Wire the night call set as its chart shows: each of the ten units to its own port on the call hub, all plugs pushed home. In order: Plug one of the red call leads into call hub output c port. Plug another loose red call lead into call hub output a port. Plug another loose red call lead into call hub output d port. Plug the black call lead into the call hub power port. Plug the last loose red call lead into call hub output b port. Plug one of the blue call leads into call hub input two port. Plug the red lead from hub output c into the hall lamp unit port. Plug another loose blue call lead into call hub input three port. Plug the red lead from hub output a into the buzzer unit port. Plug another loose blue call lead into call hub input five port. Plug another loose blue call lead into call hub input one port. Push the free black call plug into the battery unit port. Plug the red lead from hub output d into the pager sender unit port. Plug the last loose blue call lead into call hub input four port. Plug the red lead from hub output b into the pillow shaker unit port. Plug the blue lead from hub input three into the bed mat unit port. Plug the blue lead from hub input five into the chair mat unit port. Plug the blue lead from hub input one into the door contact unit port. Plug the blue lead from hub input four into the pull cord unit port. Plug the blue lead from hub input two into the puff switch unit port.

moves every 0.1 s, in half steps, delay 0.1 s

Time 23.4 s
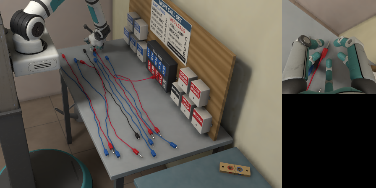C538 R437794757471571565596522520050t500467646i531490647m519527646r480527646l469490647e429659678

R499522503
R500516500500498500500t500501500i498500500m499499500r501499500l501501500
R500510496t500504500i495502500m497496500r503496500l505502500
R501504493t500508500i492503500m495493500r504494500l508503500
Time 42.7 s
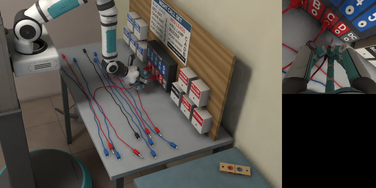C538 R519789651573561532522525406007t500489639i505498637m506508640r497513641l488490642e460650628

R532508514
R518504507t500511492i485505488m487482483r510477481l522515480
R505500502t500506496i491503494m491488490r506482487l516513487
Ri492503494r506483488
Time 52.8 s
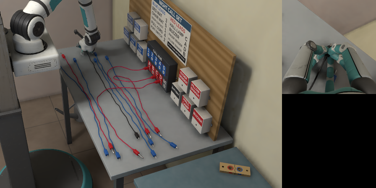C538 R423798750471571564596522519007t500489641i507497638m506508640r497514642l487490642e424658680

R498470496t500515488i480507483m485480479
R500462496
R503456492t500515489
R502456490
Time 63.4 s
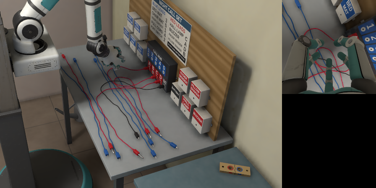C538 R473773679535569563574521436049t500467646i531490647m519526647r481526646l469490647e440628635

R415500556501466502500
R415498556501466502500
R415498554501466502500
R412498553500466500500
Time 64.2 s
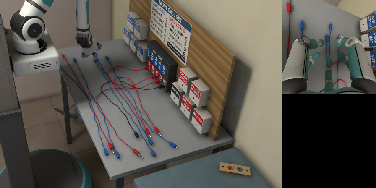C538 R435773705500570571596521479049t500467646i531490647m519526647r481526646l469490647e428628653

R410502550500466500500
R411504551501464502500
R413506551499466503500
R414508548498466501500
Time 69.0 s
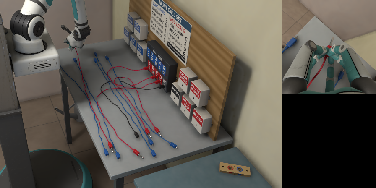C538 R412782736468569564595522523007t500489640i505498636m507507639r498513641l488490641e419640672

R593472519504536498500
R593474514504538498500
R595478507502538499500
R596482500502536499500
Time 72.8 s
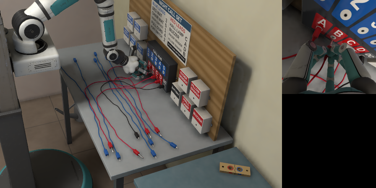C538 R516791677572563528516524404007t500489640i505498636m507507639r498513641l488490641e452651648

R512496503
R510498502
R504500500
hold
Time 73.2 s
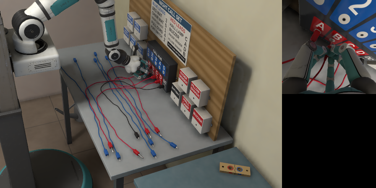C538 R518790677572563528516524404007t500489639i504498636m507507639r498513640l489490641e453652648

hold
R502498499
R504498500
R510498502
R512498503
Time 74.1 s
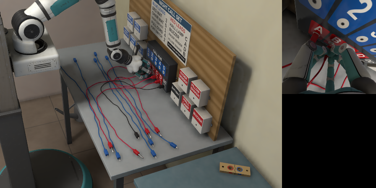C538 R521791679572563528516524404007t500489639i504498636m507508639r498513640l489490641e453652648

R523496508
R521496508
R518496507
R518496507
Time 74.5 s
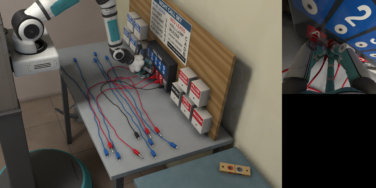C538 R524791680572564528516524404007t500489639i504498636m507508639r498513641l489490641e453653648

hold
hold
R512496503
R507498501
R504498500
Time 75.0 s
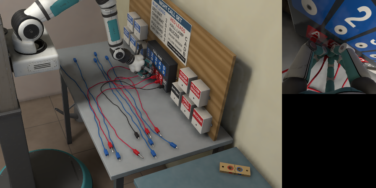C538 R524791680572564528516524404007t500489639i504498636m506508639r498513641l489490641e453653648

hold
hold
R507496501t500510493i488505490m487484484r510480483l522513481
R507494501t500498500i502500501m496496496r501493495l508507494
R507492501505500491500t500483506i520494509m508513505r490509504l489500503
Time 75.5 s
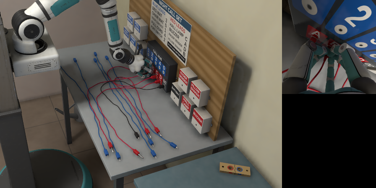C538 R524791680572564528516524404008t500488640i504498636m507508640r498513641l488490641e453653648

R504492500509500481500t500479507i527492510m513519507r486515506l481497505
R499494498512500473500t500482506r484516506l479497505
R498492496512500473500i521494507r487510504l483500504
R499488498509500481500t500495501i518494505r494503501l493502501
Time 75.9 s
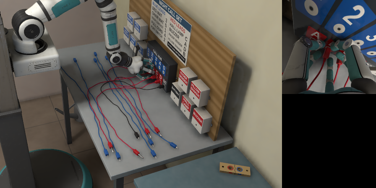C538 R524789680581549532520528406048t500469646i522493643m518525646r482528647l469488646e455659650

R498486496506500489500t500496501i518495505r498499500l499502500
R497482497t500499500i518494505l502501500
R496480495500500500500i516495504
R488474492495500513500i515495504
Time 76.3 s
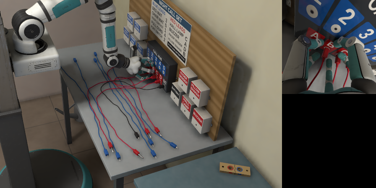C538 R523786679583545533521529407051t500466647i531490646m519526646r480528647l468490647e455658650

R479470487488500527500
R467462484484500533500i509497502
R457456481486500532500i503498501
R447450494492492521500i493502499
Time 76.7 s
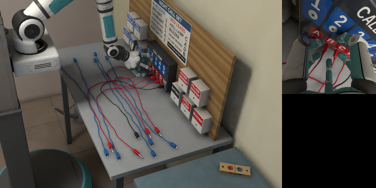C538 R516780676572564528516524404051t500466647i543486649m519526646r480527647l468490647e447641645

R445448515495482509500i489503498
R444454542497474503500
R442460567498468501500
R434468574500466500500i497501499
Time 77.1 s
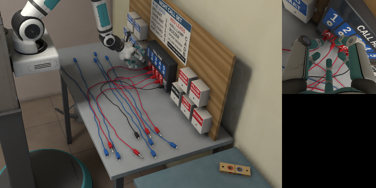C538 R503770685563568538532522408051t500466647i533489647m520526646r480527647l469490647e438631644

R427474573500464500500
R418484563501462502500
R413490555501462502500
R406494545500464500500
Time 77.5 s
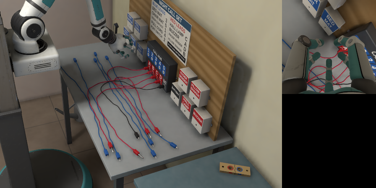C538 R486767700551568553555521419051t500466647i532490647m520526646r480527647l469490647e431627648

R401496538500464500500
R397500529499462503500
R396502521499462503500
R394504517501464502500
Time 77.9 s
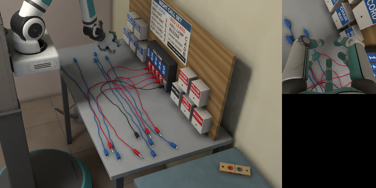C538 R464767708535569563575521437051t500466647i532490647m520526646r480527647l469490647e425624650

R393506514501464502500
R393506509500462500500
R394508507500462500500
R393510505499464503500
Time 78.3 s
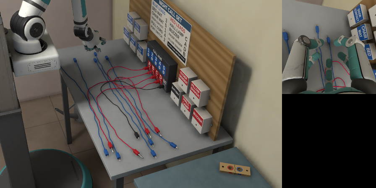C538 R441768711516569570589521459051t500466647i532490647m520526646r480527647l469490647e420624654

R393512505499464503500
R394512502501464502500
R394514502501464502500
R394516502498462501500
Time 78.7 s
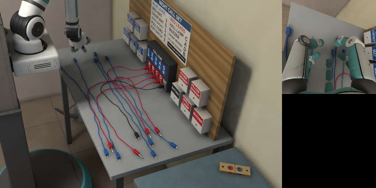C538 R417771713497570571596521483051t500466647i532490647m520526646r480527647l469490647e415626661

R396518501498462501500
R402522501499466503500
R411524501501470502500
R431528501500474500500
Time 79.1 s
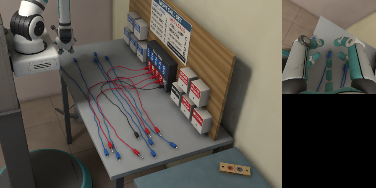C538 R395776714479571568597522508051t500466647i532490647m520526646r480527647l469490647e408630669

R451528504500480500500
R475516502501488502500
hold
R501498497
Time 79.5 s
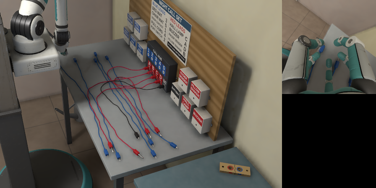C538 R389780714472571565596522517051t500466647i532490647m520526646r480527647l469490647e406634673

R501498497500500500500
R500502500
R495514509
R492528517
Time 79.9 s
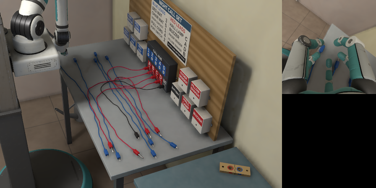C538 R388782715472571565596522517051t500466647i532490647m520526646r480527647l469490647e406636675

R490542522499500498500
R488550523
R490550513498498501500
R497546503
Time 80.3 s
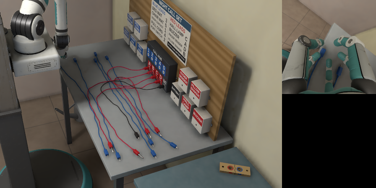C538 R386792720472571564596522518051t500466647i532490647m520526646r480527647l469490647e405646682

R501534497500500500500
R500522496t500502500i498501500m499499500r501498500l502500500
R500510496t500505500i495502500m497496500r503496500l506501500
R500506496t500508500i492503500m495493500r505493500l509503500
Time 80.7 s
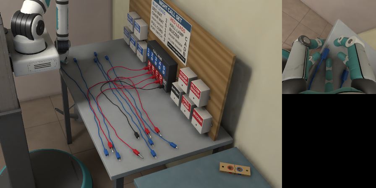C538 R386798720472571564596522518048t500468647i530490647m519526647r482526646l470490647e406651685

R502504495t500510500i490503500m493491500r506492500l511504500
R502502495t500511500i489504500m493490500r506491500l511504500
R500500496i493502500m495494500r506491500l506502500
Rt500505500i495502500m497496500r499500500l500500499
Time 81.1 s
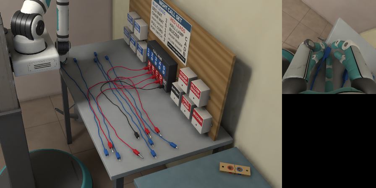C538 R387799719472571564596522518025t500480647i519494647m512516647r488519647l480492648e406652685

Rt500502499i496501498m497496498r502495498l506503497
R499496498t500509495i487504492m492489492r507487491l516507491
R501490497t500517489i476508483m485480483r515476483l528511482
R500482496t500518488i475508481m485479481r516474479l529513479
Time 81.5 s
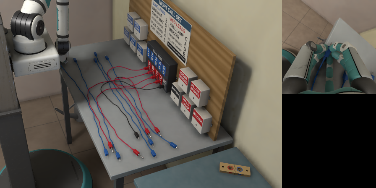C538 R387798719472571564596522518010t500488643i509497642m506508642r494515644l487491644e406652685

R500470496t500519486i475509478m484478477r516471474l530517473
R500462496t500519486i475508478m483476475r515471473l532519470
R501456493t500518486l531518470
R502458490r514471473
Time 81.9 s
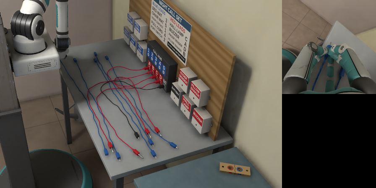C538 R387791718472571564596522518006t500490641i506498639m506508641r497514643l489491644e406644681

R503472492
hold
R499498498
hold
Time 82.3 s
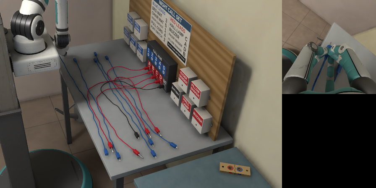C538 R387788718472571564596522518006t500491641i506498639m506508641r497514643l489491644e406641679

hold
R523490508500504500500
R549482518502510499500
R570476526502516499500
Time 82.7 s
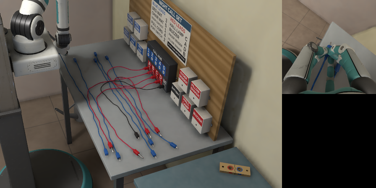C538 R392786720474571565597522514006t500491641i506498639m506508641r497514643l489491644e408639677

R582474528502522499500
R591474528504528498500
R595474529506532498500
R598474525503534497500
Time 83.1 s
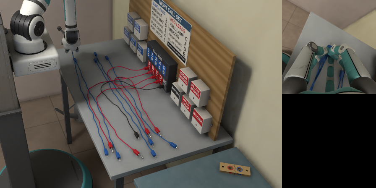C538 R412781726488570571598521496006t500491641i506498639m506508641r497514643l489491644e414636671

R599474523503534497500
R599476518506534498500
R601480513506536498500
R603482506504536498500
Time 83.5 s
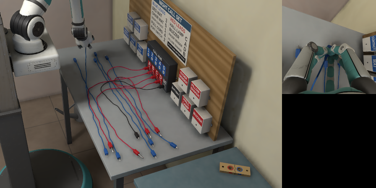C538 R435776731507568573594520472006t500491641i506498639m506508641r497514643l489491644e419634667

R603484501504534498500
R601486491503534497500
R601486481503536497500
R598486469506536498500
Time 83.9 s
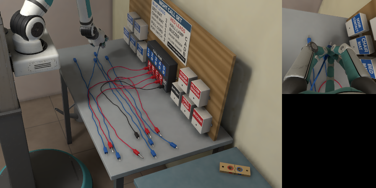C538 R457773729527566570584520449006t500491641i506498639m506508641r497514643l489491644e424634663

R595486457506536498500
R584486442503534497500
R574482429503534497500
R563480418504536498500
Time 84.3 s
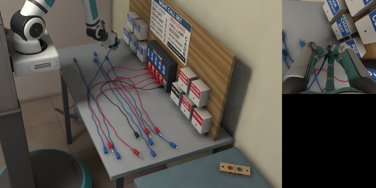C538 R477771717545563563569521430006t500491641i506498639m506508641r497514643l489491644e430633657

R555480411504536498500
R549482407503534497500
R549482407503534497500
R549486407504534498500
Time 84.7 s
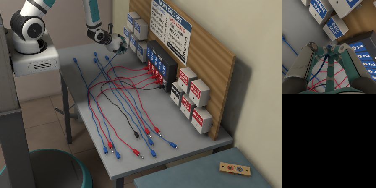C538 R489767698560561551549522416006t500491641i506498639m506508641r497514643l489491644e432629650

R553488410504534498500
R563500423504534498500
R570514439504534498500
R571524472503530497500
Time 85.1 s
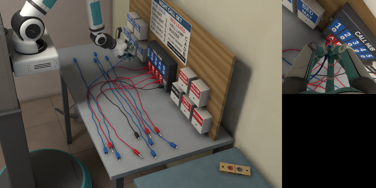C538 R502767681572559537527525407006t500491641i506498639m506508641r497514643l489491644e438631645

R563524499501522497500
R549518514502512499500
R534510514
R518502507
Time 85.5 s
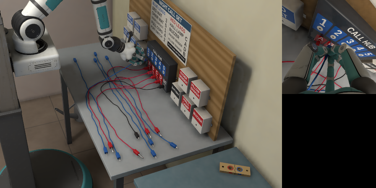C538 R514771682576558530517526405006t500491641i506498639m506508641r497514643l489491644e442637647

hold
R499498498
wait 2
R504498500
R510496502
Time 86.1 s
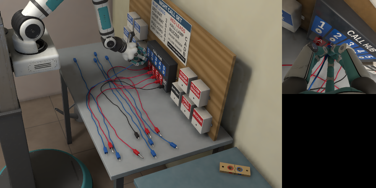C538 R515772682576558530517526405006t500491641i506498639m506508641r497514643l489491644e443637647

R510496502
R509498501
R509498501
R507498501
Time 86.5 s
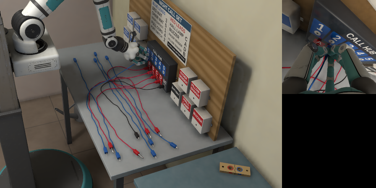C538 R517772683576558530517526405006t500491641i506498639m506508641r497514643l489491644e443638647

R504498500
hold
hold
hold
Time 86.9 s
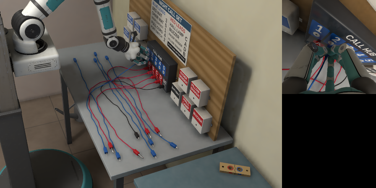C538 R518772684576558530517526405006t500491641i506498639m506508641r497514643l489491644e443638647

hold
R502496499
R504496500
R507498501
R510498502
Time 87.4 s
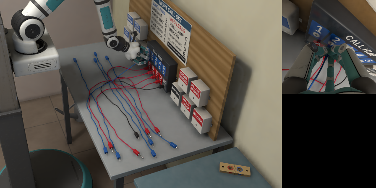C538 R518771684575558530517526405006t500491641i506498639m506508641r497514643l489491644e443638647

R511498504
R511498504i477507479
R513498505
R518498505
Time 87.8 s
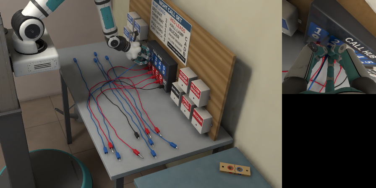C538 R520771684575559530517526405006t500491641i506498639m506508641r497514643l489491644e444639647

R520498507
R518496507
R518496507
R518496507501500497500
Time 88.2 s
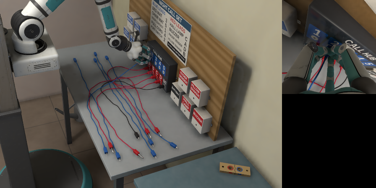C538 R521771685575559529517525405006t500491641i505498639m505508641r497514643l489490644e444639647

R512498503
R507498501
hold
R507498501
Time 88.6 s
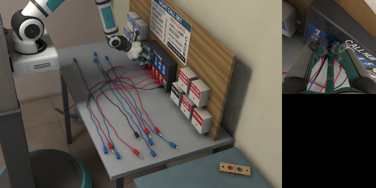C538 R521771685575559529517525405006t500491641i505498639m506508641r497513643l489490644e444639647

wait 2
R507496501t500514489i481506483m485480480r513476478l528515475
R507494501t500500498i497501497m495494494r503489492l511508490
R507492501t500483505i518494506m509512504r491508502l489500501
R507492501501500497500t500477506i526492508m514519506r486514504l481497503
R504492498503500492500t500480505r485515504l479497503
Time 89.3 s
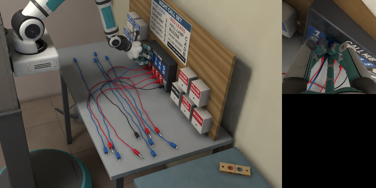C538 R522771685576558530518525405025t500478645i515495642m511515644r491519644l482490644e444639647

R498494496507500486500r486511503l482499503
R501490497508500483500i516495504r494503501l493501501
R499488498508500483500i516495504r498499500l499502500
R497484497507500486500i517494504r501498500l502501500
